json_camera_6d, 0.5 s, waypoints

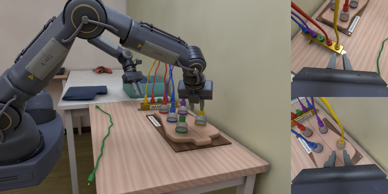R 192 37 760, 25 64 73, 94 3 -35, 24. L -35 -20 1105, 36 92 -18, -76 17 -62, 21. Base. Camera 363, 1 -96 -27
{"right": {"position": [0.192, 0.037, 0.760], "rotation": [0.247, -0.769, 0.590, 0.937, 0.034, -0.349], "gripper": 0.024}, "left": {"position": [-0.035, -0.020, 1.105], "rotation": [0.537, -0.362, -0.762, -0.765, 0.173, -0.621], "gripper": 0.021}, "base": [0.000, 0.000, 0.000]}

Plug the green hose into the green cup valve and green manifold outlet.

{"right": {"position": [0.037, 0.044, 0.643], "rotation": [0.278, -0.376, 0.884, 0.917, -0.169, -0.361], "gripper": 0.024}, "left": {"position": [-0.133, -0.036, 1.099], "rotation": [0.619, 0.176, -0.766, -0.785, 0.176, -0.594], "gripper": 0.024}, "base": [0.000, 0.000, 0.000]}
